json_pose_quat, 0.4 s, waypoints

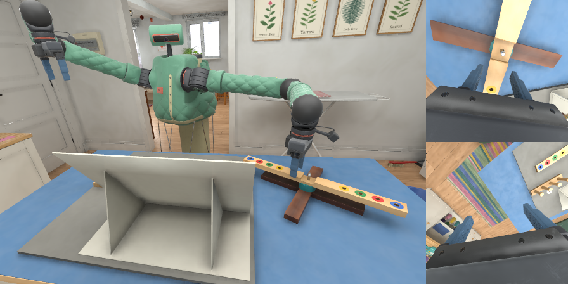R 737 3 396, 0 0 -100, 0 100 0, 110. L 510 896 80, 1 0 -100, 99 -15 1, 60. Base. Camera 1134 937 449, -78 -46 -41, -49 87 -4
{"right": {"position": [0.737, 0.003, 0.396], "rotation": [0.001, 0.000, 1.000, 0.001], "gripper": 0.110}, "left": {"position": [0.510, 0.896, 0.080], "rotation": [0.002, 0.757, 0.653, 0.002], "gripper": 0.060}, "base": [0.000, 0.000, 0.000]}

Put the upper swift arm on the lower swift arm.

{"right": {"rotation": [0.000, 0.000, 1.000, 0.001]}, "left": {"position": [0.506, 0.735, 0.109], "rotation": [0.002, 0.701, 0.713, 0.000]}}
